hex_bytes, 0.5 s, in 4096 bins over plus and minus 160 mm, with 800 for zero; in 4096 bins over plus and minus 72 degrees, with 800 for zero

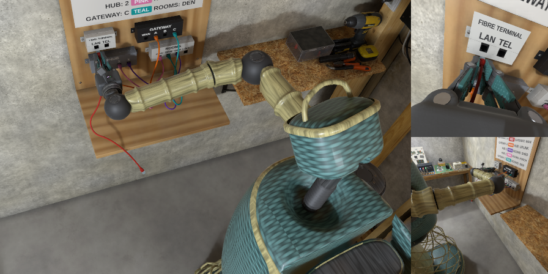R -233 1157 1084, -37 8 92, 93 1 37, 12. Base. Camera 2260, 10 82 56, 99 -12 0

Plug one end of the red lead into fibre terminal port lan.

77280972C7FE7FE7F9FFF800800800
